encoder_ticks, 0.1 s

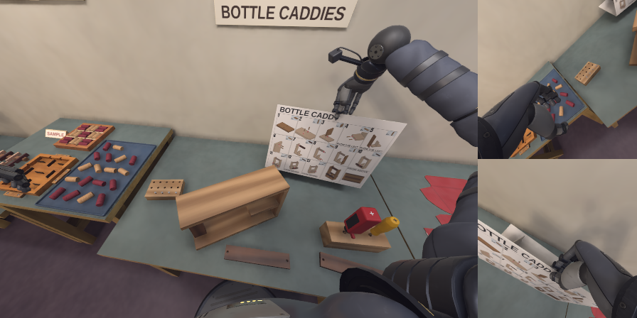R joints 98 68 -79 87 75 -92 44, 547 -460 347, -21 11 -97, 85 -46 -24, 0, tips 15 37 124, 23 49 125, 4 51 125, -12 50 122, -28 53 109. L joints 47 104 -43 104 117 -59 -28, 427 480 314, 0 0 -100, -88 48 1, 45, tips 15 -17 124, 21 -77 125, 4 -77 125, -12 -77 122, -28 -79 109. Torso joints 741. Base. Head -12 47. Camera 129 -17 652, 67 -14 -73, -21 -98 0
3162,2827,1146,3039,2903,999,2554,0,15,37,124,23,49,125,4,51,125,-12,50,122,-28,53,109,2583,3229,1554,3236,3374,1380,1725,45,15,-17,124,21,-77,125,4,-77,125,-12,-77,122,-28,-79,109,741,0,0,2048,1912,2583

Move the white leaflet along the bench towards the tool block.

3155,2869,1153,3036,2897,1001,2542,0,18,59,116,20,38,120,4,49,123,-12,47,121,-28,53,109,2583,3229,1553,3235,3374,1381,1724,45,14,-18,125,21,-77,125,4,-77,126,-12,-77,122,-27,-79,109,741,0,0,2048,1912,2583
